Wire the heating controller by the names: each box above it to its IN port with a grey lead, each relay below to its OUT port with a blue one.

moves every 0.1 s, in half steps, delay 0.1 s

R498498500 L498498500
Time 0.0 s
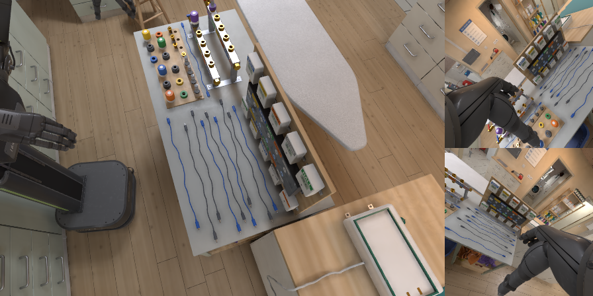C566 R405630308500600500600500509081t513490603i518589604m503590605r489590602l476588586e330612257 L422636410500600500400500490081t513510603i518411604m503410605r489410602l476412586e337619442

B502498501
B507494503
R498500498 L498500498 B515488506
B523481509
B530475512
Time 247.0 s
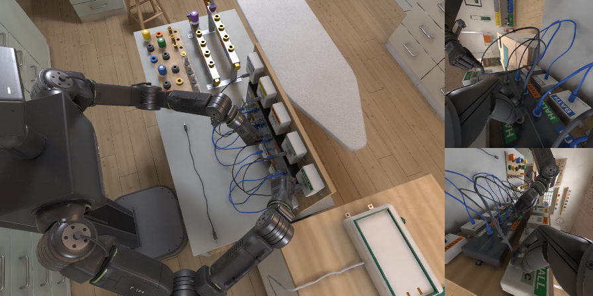C566 R552690296571567524468500595000t512532604i514545606m506538554r491536548l482535543e475690226 L534713348570567524468499595000t513465603i515458604m506462553r492464547l482465542e430703385

Rm500500499r500500499
R492498498t502512496i502487495m500500501 Lt501492497i501507497m500500501r500500501l500500501
R490498496t502501499i500498498m500499504r500500501l501499503 L492488496t500502500i499497500m500501505l501502502
R486492495t501492500i499509499m500501506r500498506l501498506 L486482497t499511501i498488501m499499506r500501504l501502506
R478486491t501490500i498511499m500499507r500499505 L476476495t499513501i498486501m499501508r500502507l501502506
R467474485t501490500i498512499m500499506r500499503 L460470494t499512500i498488500m500502504
R455466480t500495500i498506500r500500502 L444466492t500506500i499494500m500501503l500500503
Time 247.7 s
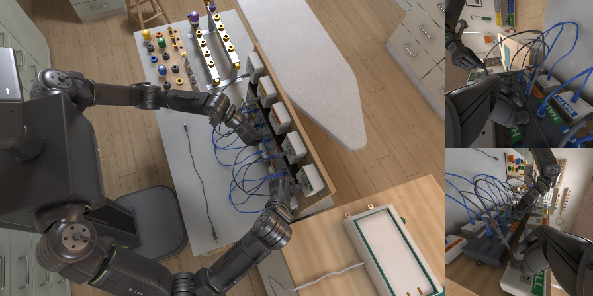C566 R549689295571567524468500595008t513525604i514553605m506537560r492534552l483533548e474690225 L532710347571566524468499595008t513475604i513447605m505463561r492466553l482467548e430702385

R441460471l500500501 L424462491t500501500r500500502
R422458459i500499501r500500502e469476427 L401462488e455524522
R406474452l500500501e450476410 L379478483498498500500i500501500
R394496447500502500500e432480403 L365500480500496500500
R398526450500514502500r500499501 L369524478500486500500
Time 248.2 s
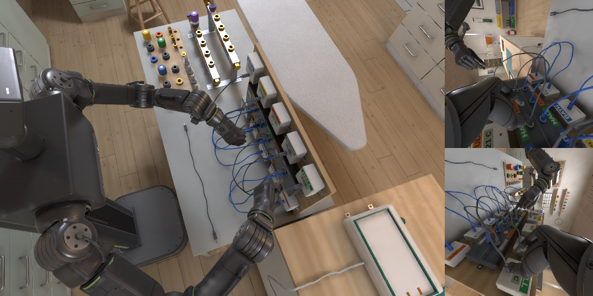C566 R538683289571567523469500595012t513522604i513557606m506536563r492534554l482533550e469688213 L517703345571566524468500595013t512478604i512443605m505464562r492466555l482467550e423706390

R408548458498528502500 L381542475500472502500
R423564469498540502500r500500501 L393552477498458502500
R429572477498546500500e424522461 L401558478498452502500
R433576481500548500500e425542481 L403562486500448500500
R435576481500550500500 L404566498500448500500
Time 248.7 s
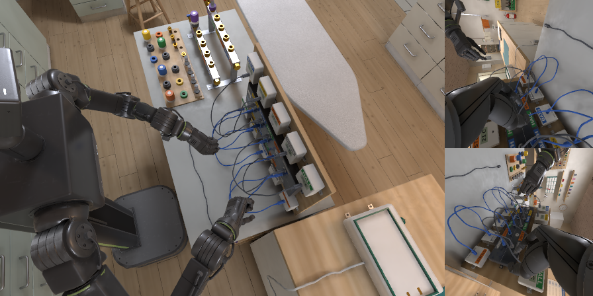C566 R519694279574567506491501600012t513522604i513556606m506536563r492534556l482533550e452687198 L492712341564567539448500585012t512478604i512443605m505464562r492466555l482467550e405717386

R445578484500550500500 L409564518500448500500e389540445
R457578488500552500500 L416564538500448500500e379534437
R466580492500552500500 L426560557500448500500e375526427
R470582491500552500500 L437558571500448500500e378516417
R464584490498552500500 L444554585502448502500e395506429
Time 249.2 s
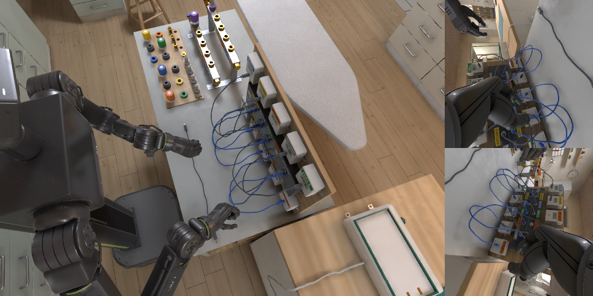C566 R510710275571567481526500597012t513522604i513556606m506536563r492534556l482533550e438702201 L475724347546567558421501561012t512478604i512443605m505464562r492466555l482467550e383726374

R453584486498552498500e399582577 L448550590502448502500
R437584483498552498500e379572575 L452546596502448502500
R421586479498550500500e365556572 L456544598502448500500
R423590483498550500500e371542572 L458542600502448500500
R436592491498550500500e387534581 L460540600502448500500
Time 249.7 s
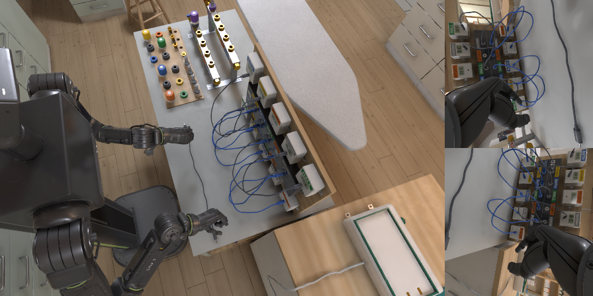C566 R499728271560567457558500581012t513522604i513556606m506536563r492534556l482533550e417717215 L465734366523567571405501530012t512478604i512443605m505464562r492466555l482467550e366726364

R458590500498548500500e418530588 L468546590502450500500
R478586505498546500500 L475558573500454502500
R490578506498536500500 L486564549500462502500
R498566506498526500500 L491564528500474502500
R498544504 L495548512500484500500
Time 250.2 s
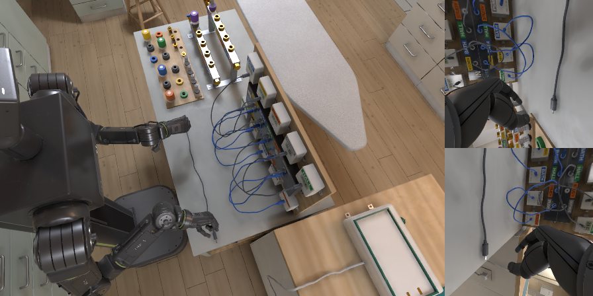C566 R491745270544567440581500559012t513522604i513556606m506536563r492534556l482533550e400723231 L459744381499567574400501499012t512478604i512443605m505464562r492466555l482467550e363726360

hold
R498508500
hold
hold
hold
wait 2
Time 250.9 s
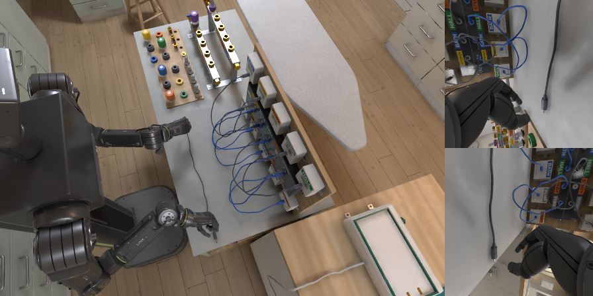C566 R491750271541567438583500556012t513522604i513556606m506536563r492534556l482533550e399724235 L458749382496567574400501494012t512478604i512443605m505464562r492466555l482467550e363726358

R500500498 L502500500
R502500498
hold
hold
L500500498
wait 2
R500510500500512500500 L500510500500492500500
